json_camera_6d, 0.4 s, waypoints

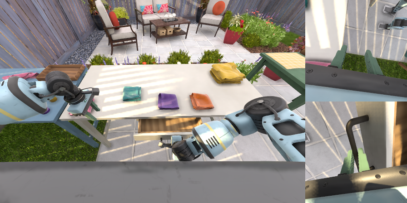R 122 261 630, -2 26 97, -3 -97 26, 12. L -290 63 525, 17 61 77, -1 78 -62, 45. Base. Head 0 52. Camera 1361, 0 -62 -78
{"right": {"position": [0.122, 0.261, 0.630], "rotation": [-0.999, 0.021, -0.026, -0.027, -0.965, 0.260], "gripper": 0.012}, "left": {"position": [-0.290, 0.063, 0.525], "rotation": [0.985, -0.102, -0.139, -0.006, 0.785, -0.620], "gripper": 0.045}, "base": [0.000, 0.000, 0.000], "head": [-0.001, 0.899]}

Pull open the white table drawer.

{"right": {"position": [0.124, 0.294, 0.604], "rotation": [-1.000, 0.012, -0.022, -0.018, -0.946, 0.323], "gripper": 0.000}, "left": {"position": [-0.289, 0.064, 0.524], "rotation": [0.985, -0.101, -0.139, -0.006, 0.785, -0.619], "gripper": 0.045}, "base": [0.000, 0.000, 0.000], "head": [0.001, 0.898]}
